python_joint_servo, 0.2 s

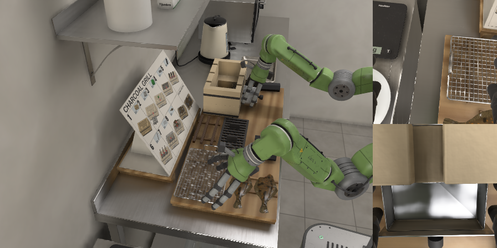R joints 2 5 45 70 50 -129 128, 602 -205 987, 29 4 -96, 13 -99 0, 126, tips 18 -74 147, 18 73 147, -18 73 147, -18 -73 147. L joints 31 5 33 99 55 -122 119, 568 429 1088, 63 13 -76, 21 -98 1, 126, tips 18 74 147, 18 -74 147, -18 -74 147, -18 74 147. Torso joints 770. Base. Camera 371 1105 1866, 29 -72 -62, -93 -36 -2
right.servo_j([0.042, 0.079, 0.786, 1.229, 0.870, -2.258, 2.232])
right.gripper.move(0.126)
right.move_thumb(0.018, -0.074, 0.147)
right.move_index(0.018, 0.073, 0.147)
right.move_middle(-0.018, 0.073, 0.147)
right.move_ring(-0.018, -0.073, 0.147)
left.servo_j([0.547, 0.093, 0.583, 1.725, 0.958, -2.132, 2.085])
left.gripper.move(0.126)
left.move_thumb(0.018, 0.074, 0.147)
left.move_index(0.018, -0.074, 0.147)
left.move_middle(-0.018, -0.074, 0.147)
left.move_ring(-0.018, 0.074, 0.147)
torso.move(0.770)
base.move(0.000, 0.000, 0.000)

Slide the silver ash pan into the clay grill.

right.servo_j([0.042, 0.077, 0.829, 1.217, 0.903, -2.307, 2.265])
right.move_index(0.018, 0.074, 0.147)
right.move_middle(-0.018, 0.074, 0.146)
right.move_ring(-0.018, -0.074, 0.146)
